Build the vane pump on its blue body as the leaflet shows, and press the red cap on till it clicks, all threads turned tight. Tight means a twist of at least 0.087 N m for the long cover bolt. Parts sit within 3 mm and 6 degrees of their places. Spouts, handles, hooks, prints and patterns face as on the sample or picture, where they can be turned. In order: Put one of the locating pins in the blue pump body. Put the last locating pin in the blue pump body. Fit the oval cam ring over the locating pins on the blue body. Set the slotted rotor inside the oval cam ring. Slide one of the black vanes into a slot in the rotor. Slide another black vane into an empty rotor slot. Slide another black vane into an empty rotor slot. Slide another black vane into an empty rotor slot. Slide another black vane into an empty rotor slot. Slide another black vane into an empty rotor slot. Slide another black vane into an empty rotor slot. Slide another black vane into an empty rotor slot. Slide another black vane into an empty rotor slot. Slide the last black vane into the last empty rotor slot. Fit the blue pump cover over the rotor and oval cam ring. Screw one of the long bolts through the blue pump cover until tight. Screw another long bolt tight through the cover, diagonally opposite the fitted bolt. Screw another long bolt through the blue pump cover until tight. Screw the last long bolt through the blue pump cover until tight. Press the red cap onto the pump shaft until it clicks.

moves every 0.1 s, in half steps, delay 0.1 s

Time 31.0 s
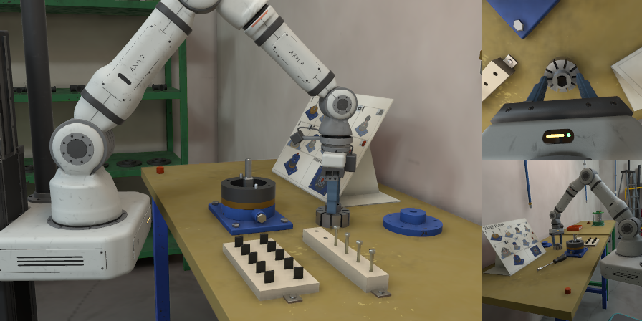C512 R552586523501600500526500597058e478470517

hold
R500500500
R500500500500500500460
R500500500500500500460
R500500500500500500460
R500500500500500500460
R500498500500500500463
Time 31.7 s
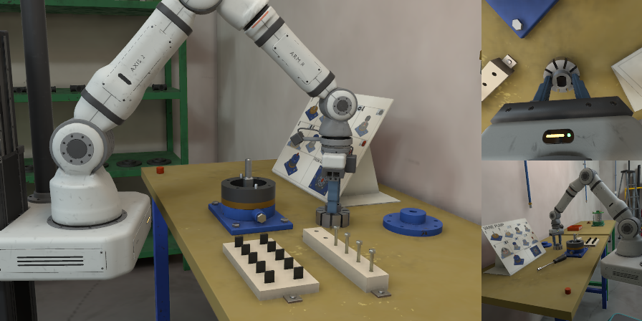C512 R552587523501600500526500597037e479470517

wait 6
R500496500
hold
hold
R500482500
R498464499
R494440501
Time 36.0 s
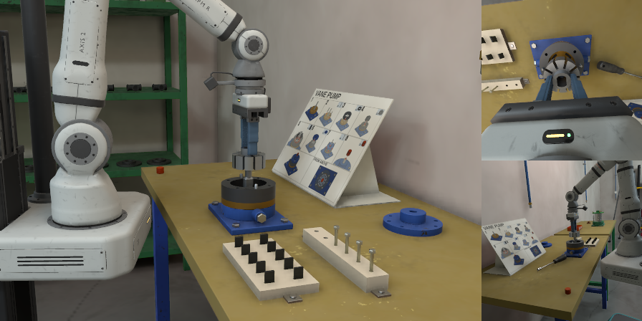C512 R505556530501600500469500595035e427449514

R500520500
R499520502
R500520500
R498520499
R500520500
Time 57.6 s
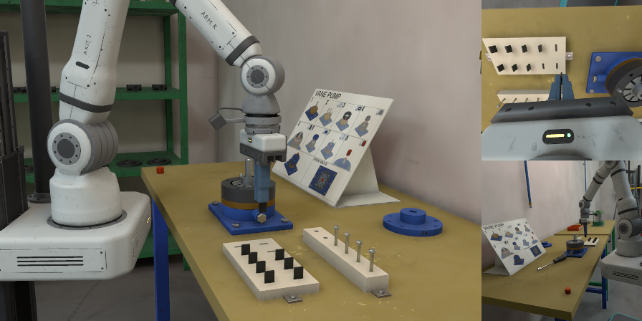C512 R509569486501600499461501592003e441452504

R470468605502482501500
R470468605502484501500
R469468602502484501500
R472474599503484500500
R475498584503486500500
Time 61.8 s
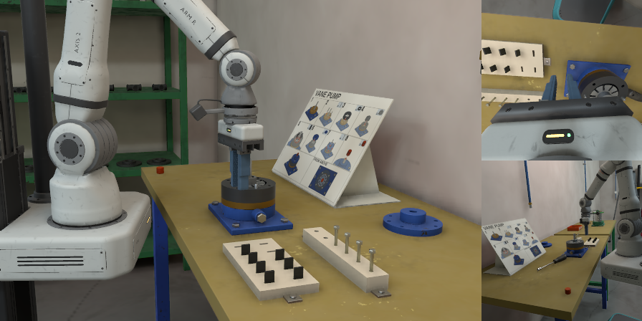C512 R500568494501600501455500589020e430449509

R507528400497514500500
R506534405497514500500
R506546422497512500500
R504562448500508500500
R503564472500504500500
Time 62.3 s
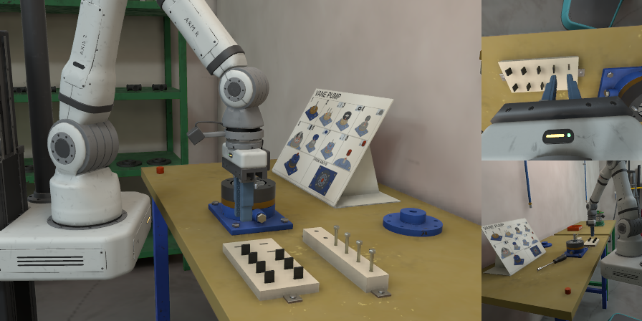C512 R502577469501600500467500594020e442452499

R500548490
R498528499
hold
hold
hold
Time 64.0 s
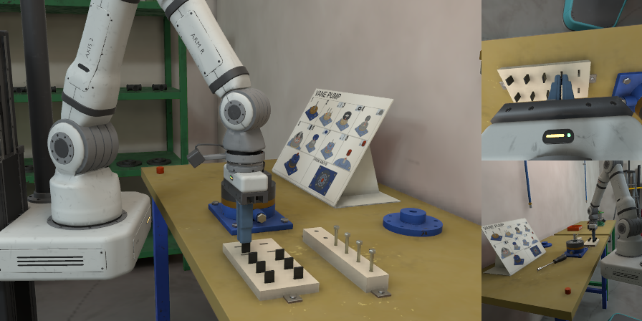C512 R502583466501600500468500595003e448455495

R500440547500478500500
R499454564500470500500
R499466572500466500500
R499474574500464500500
R501476573502464501500
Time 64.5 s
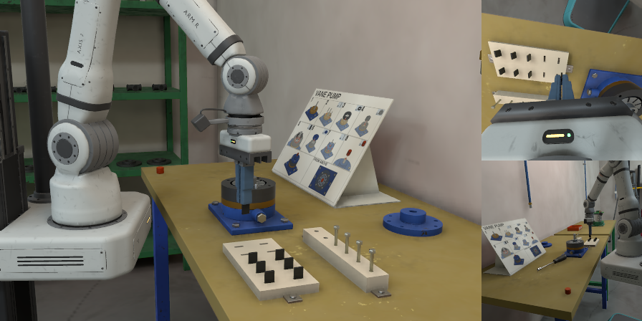C512 R502570481501600499446501584003e436450504

R501478573502464501500
R499478574503464500500
R499476574501464498500
R501476573500464500500
R501478573502464501500
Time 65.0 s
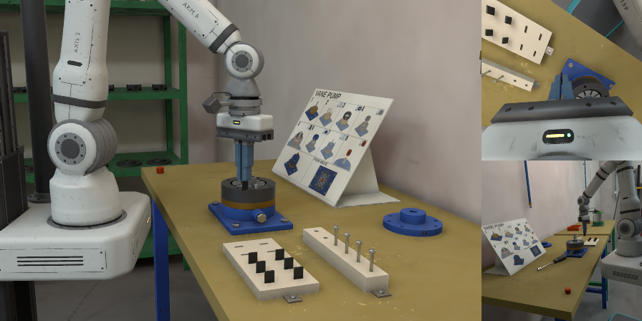C512 R502563501501600499421501561003e428449510

R501480573502464501500
R499486572500466500500
R499506562501472498500
R500528547503478500500
R501536526502486501500
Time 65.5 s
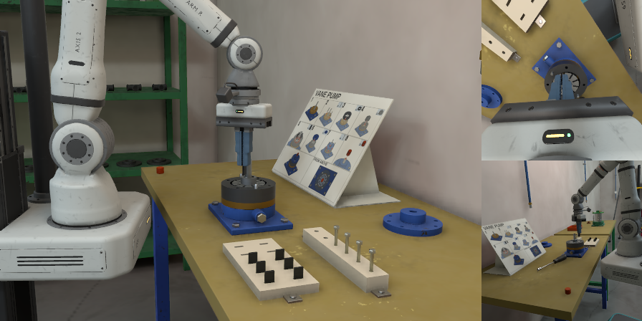C512 R502562520501600499406501535003e425449512

R502532511
R499518502
hold
hold
hold
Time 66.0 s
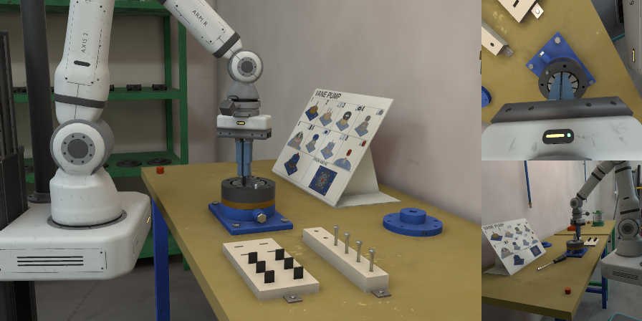C512 R502567522501600500405501531003e430449513

R500502500
hold
R500506500
R500510500
R500516500
R500520500
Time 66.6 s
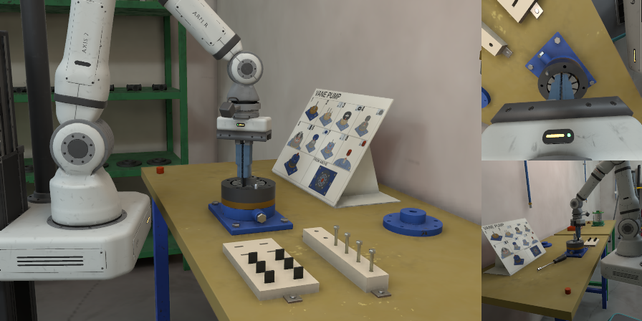C512 R502568522501600500405501531003e431449513

R500520500
R500516500
R500510500
hold
hold
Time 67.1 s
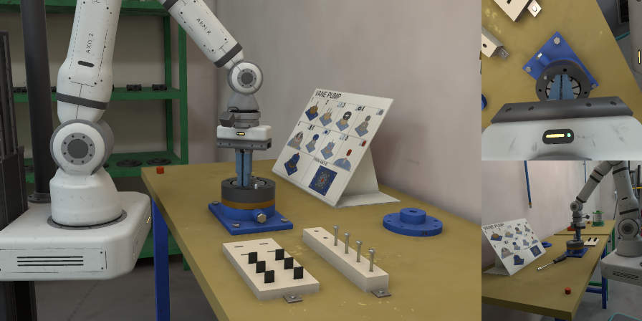C512 R502573522501600500405501531003e435450514

hold
R500498500500500500517
hold
hold
hold
hold
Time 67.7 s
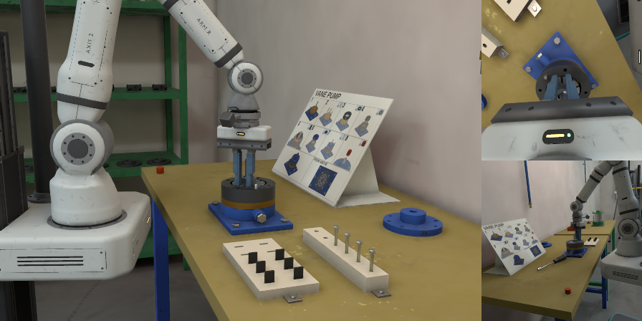C512 R502573522501600500405501531019e435450514

hold
R500492500
R500476500
R503462490500504500500
R506452475500512500500
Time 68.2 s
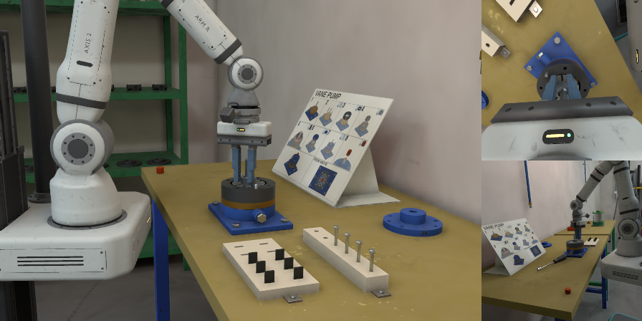C512 R502570522501600500405501531020e433450514

R512462454500520500500
R516486435500528500500
R520506420500534500500
R520516416500538500500
R520518416500538500500
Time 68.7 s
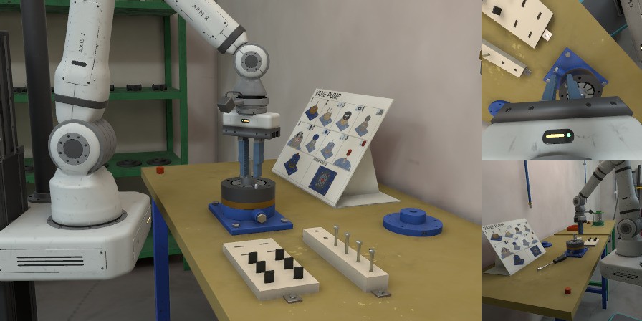C512 R505564508501600500413501550020e431449511

R520520416497536500500
R520520416497536500500
R520518416498538499500
R520518416500538500500
R520518416500536500500
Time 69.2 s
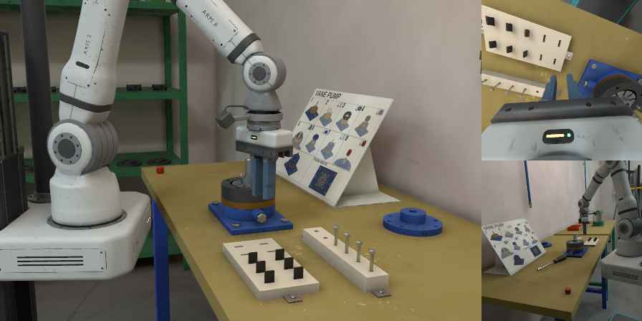C512 R511570483501600500438500579020e441452505

R522522417498536499500
R521528418497536500500
R517542430497530500500
R511560451500522500500
R505562474500512500500
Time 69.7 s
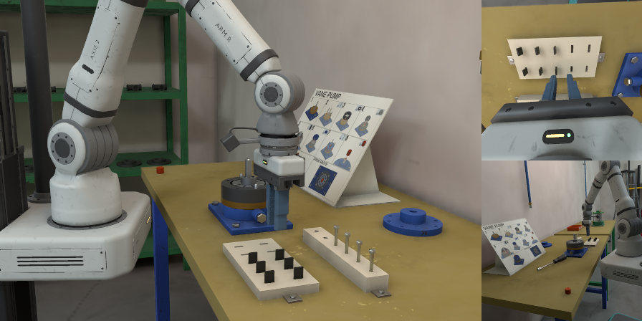C512 R516577463501600500463500593020e453457494

R503548490
R501528498498502499500
R499512502
hold
hold
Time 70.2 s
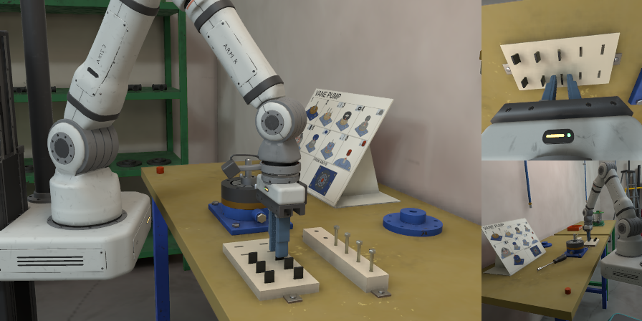C512 R517588460501600500469501595020e460461489

hold
R500498500500500500480
hold
hold
hold
hold
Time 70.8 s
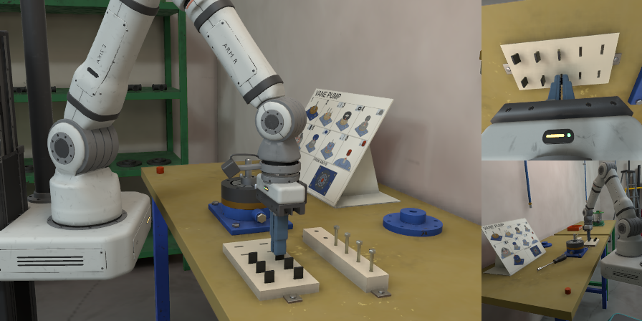C512 R517587460501600500469501595004e460461489

hold
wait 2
R500486500
R499468502500498500500
R497446510500490500500
R496434525500482500500
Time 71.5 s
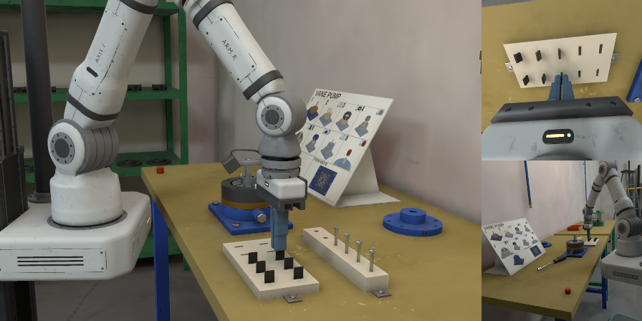C512 R517585460501600500469501595003e458460490

R494444538500474500500
R493462547500466500500
R491476548502464501500
R493482550500464500500
R492486551500464500500
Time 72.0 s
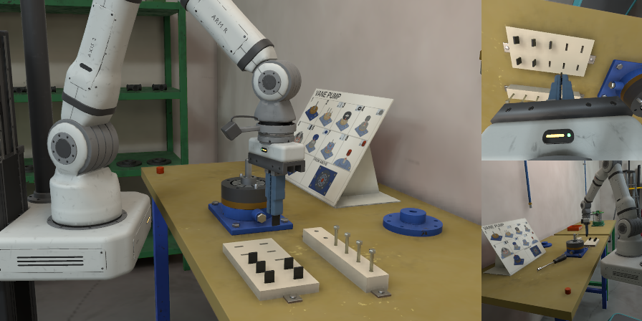C512 R515572470501600499446501584003e448454498

R492486551500462500500
R491486548502464501500
R491486548502464501500
R493486550500464500500
R492486551500464500500
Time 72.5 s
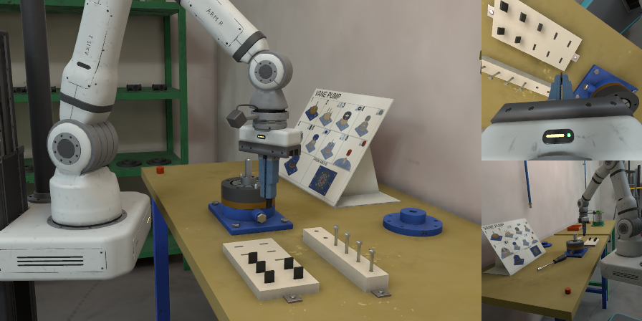C512 R513568484501600500421501561003e442452504

R490486550500464500500
R491484548502464501500
R491484548502464501500
R493486550501464498500
R492486551501464498500
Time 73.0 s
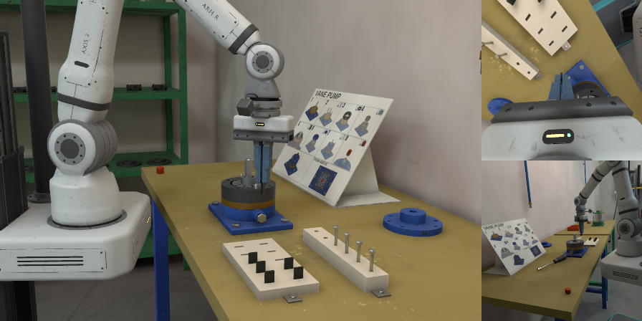C512 R511564496500600499406501534003e436450509

R492486551500462500500
R493486550502462501500
R493486550502464501500
R493488550500464500500
R491496548500464500500
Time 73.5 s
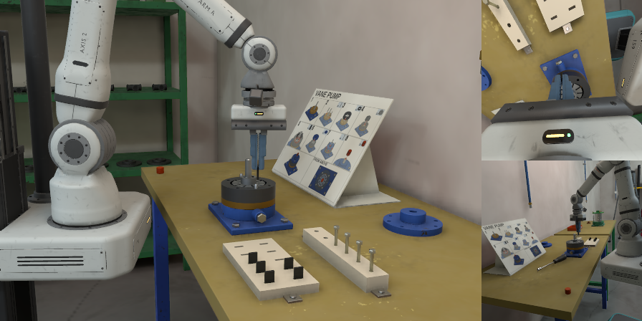C512 R509560511501600500400501496003e431449511

R492514544500468500500
R494530538502472501500
R496536525502482501500
R499530512
R499518502501498498500
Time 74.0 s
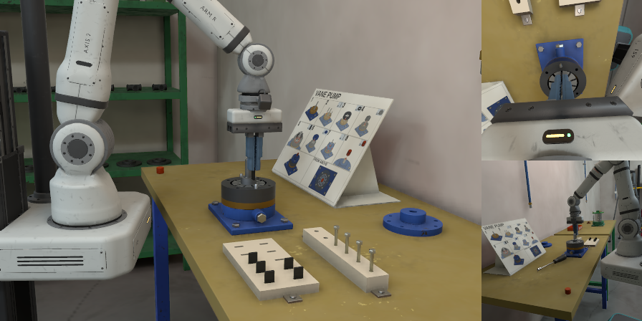C512 R507564521500600500405500470003e433450513

hold
hold
R500498500
hold
R500500500
R500504500
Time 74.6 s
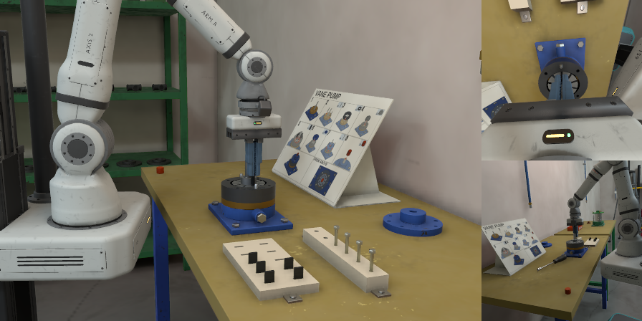C512 R507567522501600500405501469003e434450514

R500512500
R500518500
R502524501
R502526501
R500518500
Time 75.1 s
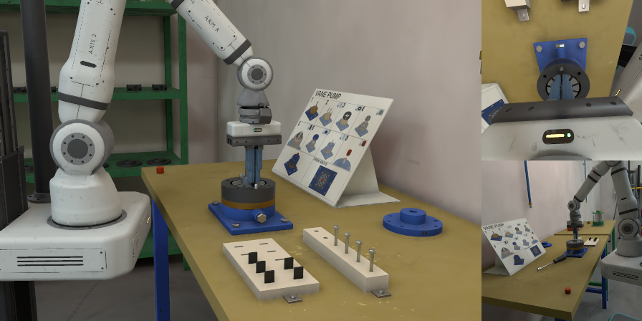C512 R507572522501600500405501469003e437451514

hold
hold
R500498500500500500517
hold
hold
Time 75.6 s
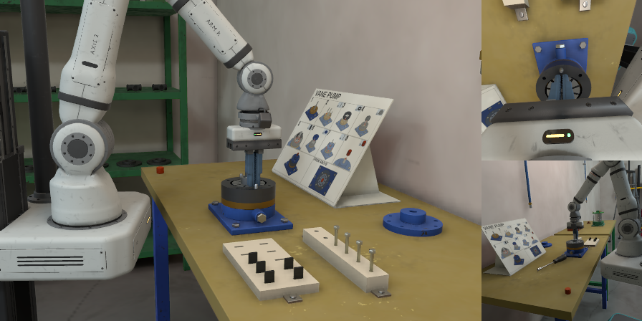C512 R507573522501600500405501469008e439451514

hold
R500498500
R500484500
R500468497500504500500
R499456484500512500500
